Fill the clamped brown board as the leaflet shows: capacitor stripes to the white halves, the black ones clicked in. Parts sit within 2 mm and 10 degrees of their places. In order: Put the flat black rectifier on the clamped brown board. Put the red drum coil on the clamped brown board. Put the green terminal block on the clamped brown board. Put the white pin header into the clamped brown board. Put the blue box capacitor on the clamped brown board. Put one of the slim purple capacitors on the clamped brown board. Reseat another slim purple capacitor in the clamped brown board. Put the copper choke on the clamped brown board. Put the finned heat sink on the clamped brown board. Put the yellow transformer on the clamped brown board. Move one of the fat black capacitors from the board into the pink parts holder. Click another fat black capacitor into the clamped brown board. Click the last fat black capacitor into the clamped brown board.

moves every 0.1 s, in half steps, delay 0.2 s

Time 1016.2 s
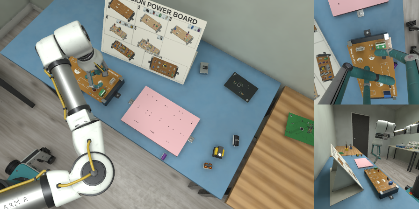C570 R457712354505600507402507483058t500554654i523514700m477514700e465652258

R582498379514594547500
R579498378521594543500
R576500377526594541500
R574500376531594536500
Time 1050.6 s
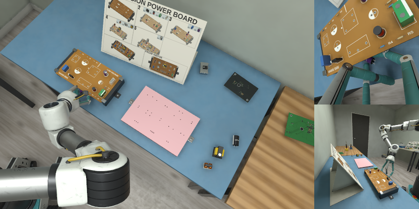C570 R426741355503577564497564423047t500554654i515509700m483509700e476634257

Ri496500500
Ri497498500m502500500
Ri497497499
Ri496495499m502500501
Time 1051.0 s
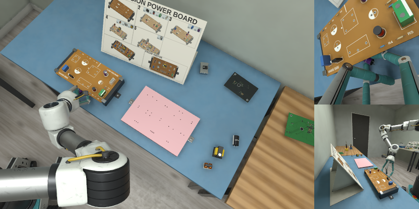C570 R426741355503577564497564423045t500554654i512508700m484508700e476634257

Ri496495498
Ri495496498
Ri495498498
Ri495501499
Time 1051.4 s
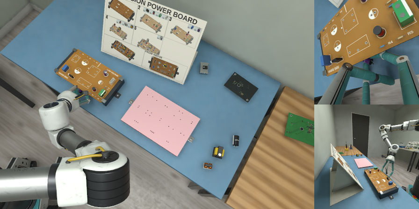C570 R426741355503577564497564423042t500554654i510503699m484508701e476634257

Ri496503499
R498496496i497504500
R498494492
R496492482i498502500
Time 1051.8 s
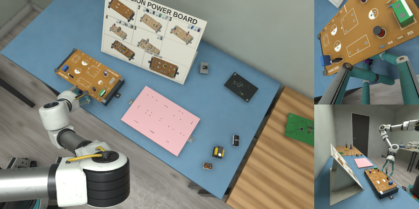C570 R426741355503577564497564423043t500554654i509506699m483508702e476633257

R495490471m502500499
R495492462i499499500
R497494457i499497499
R496484460i499495499
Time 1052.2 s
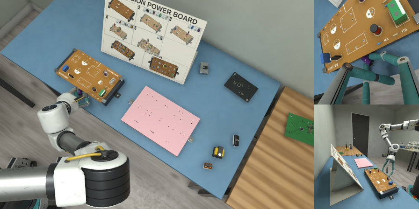C570 R426740351503577564497564423044t500554654i509507700m483509701e476629257

R496450473
R496418487e493392512
R496396497
R496402497
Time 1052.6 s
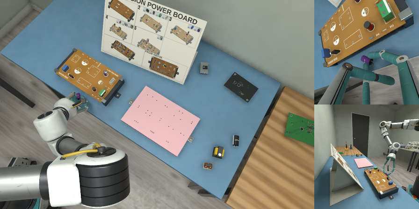C570 R426733346503576564497564424043t500554654i510503699m483508701e476618257

R497434499
hold
hold
hold
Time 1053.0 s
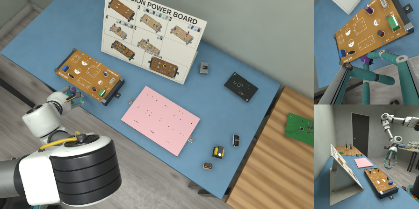C570 R425721346503577564498564423043t500554654i510503699m483508701e473602259

hold
B499499500
B493490500
B485477500
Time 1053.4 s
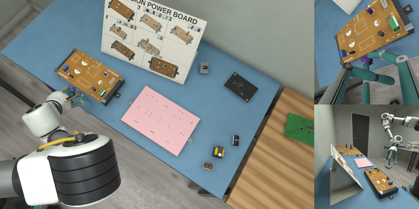C570 R426721346503577564497564423043t500554654i510503699m483508701e473602259

R505498496501500502500 B478465501
B475460501
B476463500
B481472500
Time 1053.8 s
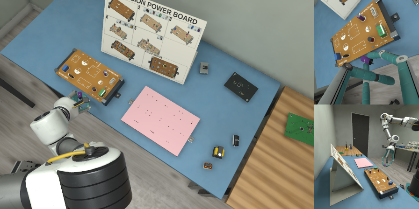C570 R438720337502577564497564423042t500554654i510503699m483508701e486602250

B490487500
hold
hold
hold
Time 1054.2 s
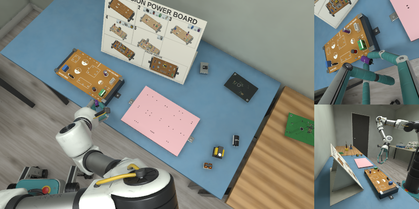C570 R448722332501577564497564423042t500554654i510503699m483508701e494602245

hold
hold
hold
hold
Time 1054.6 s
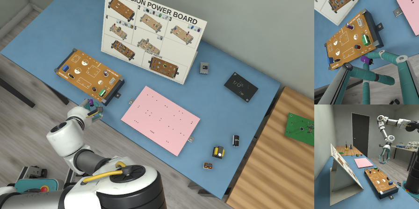C570 R445721332502577564497564423042t500554654i510503699m483508701e494602245

hold
hold
hold
R510494502500492500500
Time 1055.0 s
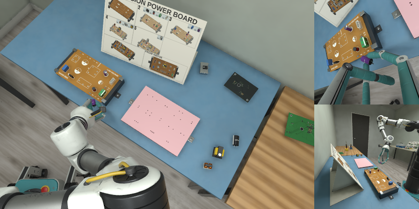C570 R446721332502577564497564423042t500554654i510503699m483508701e494602245

R523492502502484499500
R535490503502478499500
R537490502501476502500
R538488502501476502500
R538488502500476500500
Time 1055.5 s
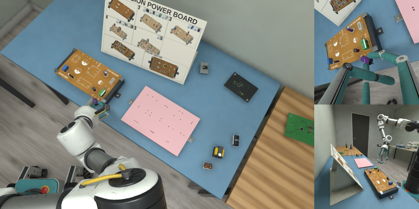C570 R450720333496576565504565424042t500554654i510503699m483508701e492596242

R538488502500476500500
R538490502500478500500
R536494501500480500500
R531496501500480500500
